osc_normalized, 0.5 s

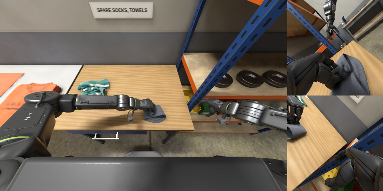R 361 -331 928, 5 1 -100, 96 26 5, 50, tips 12 8 104, 20 71 105, 6 71 105, -9 34 56, -18 33 50. L 391 -49 861, 8 -36 -93, -20 91 -37, 3, tips 14 -30 104, 20 -45 106, 3 -44 105, -8 -36 48, -19 -35 43. Base. Head 0 55. Camera 125 -1 1406, 57 0 -82, 0 -100 0

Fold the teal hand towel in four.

[0.000, 0.000, 0.000, 0.000, 0.000, 0.000, -0.25, 0.000, 0.000, 0.000, 0.000, 0.000, 0.000, 0.000, 0.000, 0.000, 0.000, 0.000, 0.000, 0.000, 0.000, 0.000, 0.000, 0.000, 0.000, 0.000, 0.000, 0.000, 0.29, -0.007, 0.131, 0.026, 0.007, -0.114, 0.005, 0.009, -0.120, 0.017, 0.001, 0.003, 0.034, 0.006, 0.012, 0.019, 0.000, 0.000, 0.000, 0.000, 0.000]
